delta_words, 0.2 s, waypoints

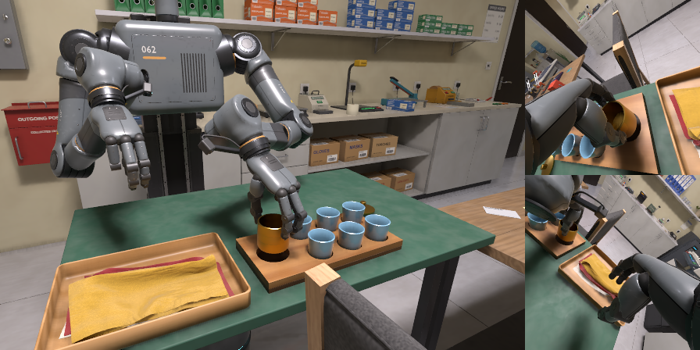R -250 203 565, 0 100 0, 56 0 -83, 61, tips 17 8 124, 27 85 125, 6 86 125, -13 40 67. L 22 290 534, 1 100 0, -76 0 65, 57, tips 17 -11 124, 27 -84 125, 6 -84 125, -14 -43 56. Base. Camera 381, 0 34 94, 100 -1 0

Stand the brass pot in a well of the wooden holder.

R right 0 open 1t500500500i500500500m500500500r500500500 L down 10 away 1 tipaway 0 close 15t501489499i500505500m500507499r500500500 B500500500
